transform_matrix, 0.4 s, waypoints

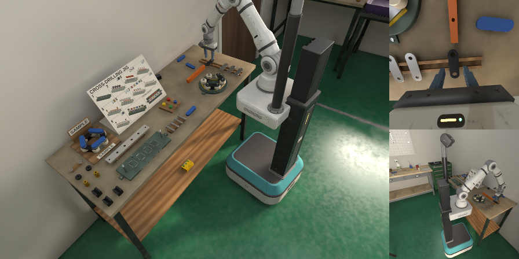R 598 -49 59, 0 0 -100, 98 17 0, 44. Base. Camera -546 1135 1136, 51 -43 -75, -71 -70 -8
matrix: -0.173 0.985 0.004 0.598 0.985 0.173 -0.001 -0.049 -0.002 0.004 -1.000 0.059; gripper: 0.044
base: 0.000 0.000 0.000

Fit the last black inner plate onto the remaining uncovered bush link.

matrix: -0.165 0.986 0.005 0.598 0.986 0.165 -0.001 -0.049 -0.002 0.005 -1.000 0.024
